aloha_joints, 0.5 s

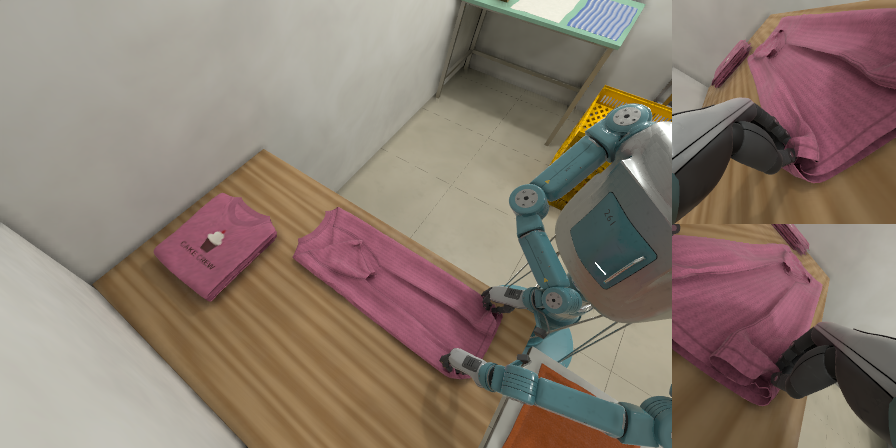R joints 58 -12 -95 76 26 -112 131, 383 67 826, 0 0 -100, 72 -69 0, 1, tips 16 40 122, 20 55 124, 4 56 125. L joints 47 41 -54 80 68 -48 -20, 546 223 826, 0 0 -100, -72 69 1, 1, tips 16 -40 122, 20 -55 124, 4 -56 123. Torso joints 340. Base. Camera 902 398 1864, -6 -55 -83, -99 11 0
[0.828, 0.712, -0.950, 1.388, 1.182, -0.843, -0.341, 0.01, 0.016, -0.040, 0.122, 0.020, -0.055, 0.124, 0.004, -0.056, 0.123, 1.012, -0.218, -1.656, 1.328, 0.460, -1.947, 2.293, 0.01, 0.016, 0.040, 0.122, 0.020, 0.055, 0.124, 0.004, 0.056, 0.125, 0.340, 0.000, 0.000, 0.000]

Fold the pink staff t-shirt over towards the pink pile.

[0.867, 0.736, -0.937, 1.452, 1.178, -0.907, -0.289, 0.00, 0.017, -0.051, 0.118, 0.020, -0.046, 0.121, 0.004, -0.054, 0.123, 1.086, -0.202, -1.639, 1.413, 0.537, -2.010, 2.312, 0.00, 0.016, 0.050, 0.119, 0.021, 0.049, 0.122, 0.005, 0.053, 0.123, 0.341, 0.000, 0.000, 0.000]
